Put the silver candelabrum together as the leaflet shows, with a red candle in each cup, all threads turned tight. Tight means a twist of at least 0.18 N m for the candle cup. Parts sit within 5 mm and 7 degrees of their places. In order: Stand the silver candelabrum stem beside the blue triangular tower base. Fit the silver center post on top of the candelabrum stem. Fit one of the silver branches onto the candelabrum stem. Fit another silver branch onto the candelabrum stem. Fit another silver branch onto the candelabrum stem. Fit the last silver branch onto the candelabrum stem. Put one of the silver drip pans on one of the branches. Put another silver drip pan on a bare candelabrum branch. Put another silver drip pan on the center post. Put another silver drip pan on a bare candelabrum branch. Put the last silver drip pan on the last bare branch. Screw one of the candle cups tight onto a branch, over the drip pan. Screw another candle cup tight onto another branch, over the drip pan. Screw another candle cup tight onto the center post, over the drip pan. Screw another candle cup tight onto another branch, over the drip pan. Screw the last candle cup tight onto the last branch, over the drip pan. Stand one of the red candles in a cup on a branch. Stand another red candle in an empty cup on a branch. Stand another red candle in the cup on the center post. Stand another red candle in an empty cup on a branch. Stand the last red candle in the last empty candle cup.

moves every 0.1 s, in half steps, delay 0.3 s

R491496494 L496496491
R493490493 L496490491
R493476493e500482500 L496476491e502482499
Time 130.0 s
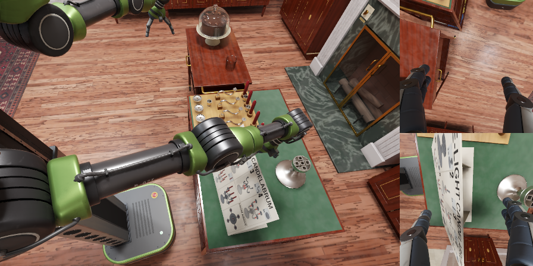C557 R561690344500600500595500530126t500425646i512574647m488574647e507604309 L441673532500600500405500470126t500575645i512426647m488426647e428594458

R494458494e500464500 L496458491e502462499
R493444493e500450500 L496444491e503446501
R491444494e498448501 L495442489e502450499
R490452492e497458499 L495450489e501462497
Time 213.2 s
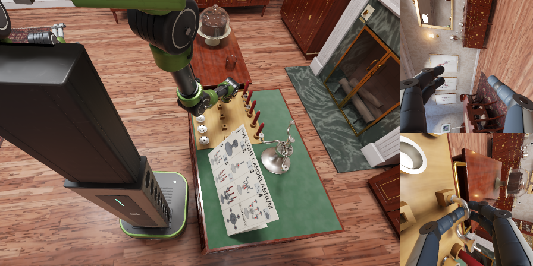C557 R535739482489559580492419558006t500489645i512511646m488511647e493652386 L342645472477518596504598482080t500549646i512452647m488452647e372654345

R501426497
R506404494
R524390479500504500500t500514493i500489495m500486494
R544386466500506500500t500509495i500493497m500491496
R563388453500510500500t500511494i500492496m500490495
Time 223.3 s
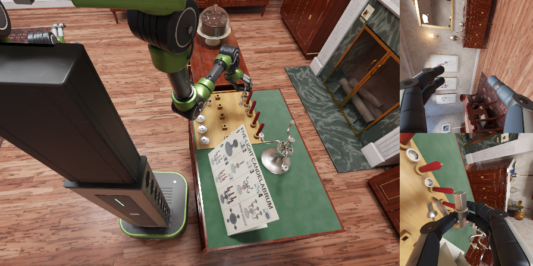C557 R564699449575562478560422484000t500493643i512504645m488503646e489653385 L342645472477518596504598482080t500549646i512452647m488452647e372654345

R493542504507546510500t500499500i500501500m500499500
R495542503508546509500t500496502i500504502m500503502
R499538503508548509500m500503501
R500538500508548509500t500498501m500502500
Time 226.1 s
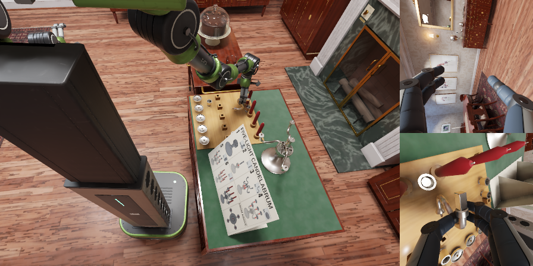C557 R562727451493580440491440421000t500495643i512503645m488502645e513638409 L342645472477518596504598482080t500549646i512452647m488452647e372654345

Rt500496502i500504502m500503501
hold
hold
Rt500501500i500501500m500499500
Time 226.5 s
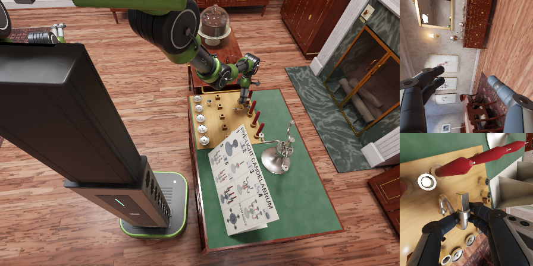C557 R562727451493580440491440421000t500495643i512503645m488502645e513638409 L342645472477518596504598482080t500549646i512452647m488452647e372654345

Rt500509496i500494497m500493497
Rt500517491i500488494m500487494
Rt500516491i500488494m500487494
Rt500508496i500494498m500493497
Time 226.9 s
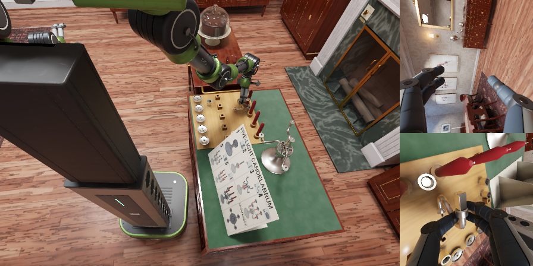C557 R562727451493580440491440421000t500492644i512505646m488503646e513638409 L342645472477518596504598482080t500549646i512452647m488452647e372654345

Rt500501500i500499500m500499500
Rt500496502i500504502m500503501
Rt500497501i500503501
hold
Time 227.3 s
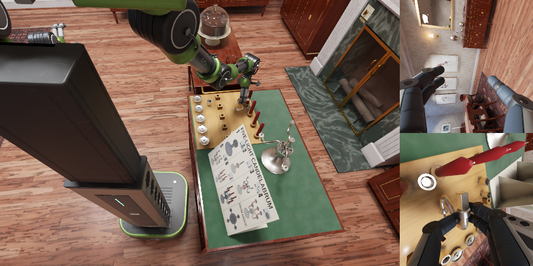C557 R562727451493580440491440421000t500496643i512502645m488501645e513638409 L342645472477518596504598482080t500549646i512452647m488452647e372654345

Rt500501500i500500499m500499500
Rt500510496i500494497m500493497
Rt500517491i500488494m500487493
Rt500517490i500488494m500487493
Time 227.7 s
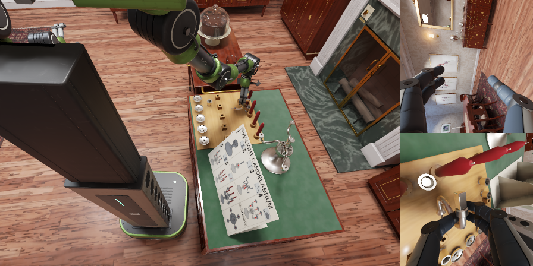C557 R562727451493580440491440421000t500492644i512505646m488504646e513638409 L342645472477518596504598482080t500549646i512452647m488452647e372654345

Rt500508496i500494498m500493497
Rt500501499i500500501m500499499
Rt500496502i500503502m500502501
Rt500497501i500503501m500502501
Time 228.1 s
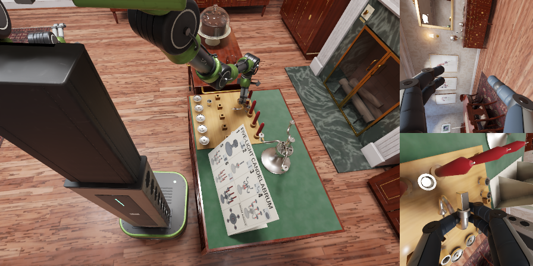C557 R562727451493580440491440421000t500496642i512502644m488501645e513638409 L342645472477518596504598482080t500549646i512452647m488452647e372654345

hold
Rt500501500i500501500
Rt500509496i500494497m500494497
Rt500517491i500488494m500488494
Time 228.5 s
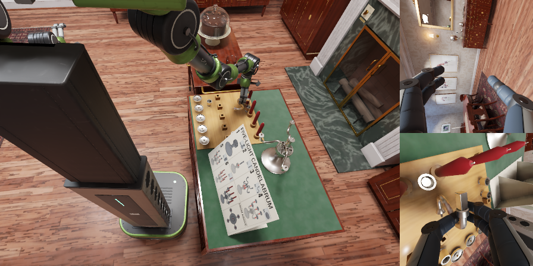C557 R562727451493580440491440421000t500492644i512504646m488503646e513638409 L342645472477518596504598482080t500549646i512452647m488452647e372654345

R498502497t500517491i500487494m500487493
R498510497t500509495i500494497m500493496
R499514491503500501500t500501499i500499500m500498499
R499512484504502499500t500496501i500504501m500503501
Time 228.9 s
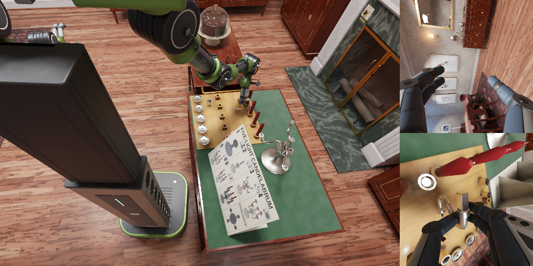C557 R562727451493580440491440421000t500496642i512502644m488501645e513638409 L342645472477518596504598482080t500549646i512452647m488452647e372654345

R497510473509504499500t500497501i500503501
R497508463513508498500
R496506457518510498500
R494506451519512497500t500508497i500494498m500494498
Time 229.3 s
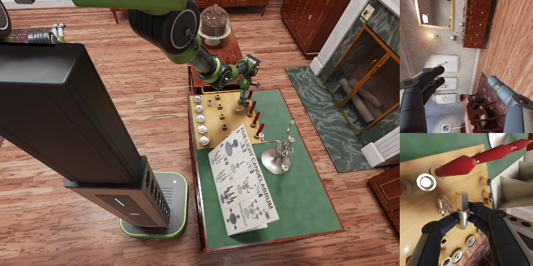C557 R562729449493580441491441420000t500493643i512504645m488503645e513639407 L342645472477518596504598482080t500549646i512452647m488452647e372654345

R493508450521512496500t500515492i500489495m500488494
R492512448523514494500t500514493
R490516449523514494500t500509496i500493497m500492497
R489518452524514493500t500509496m500492496
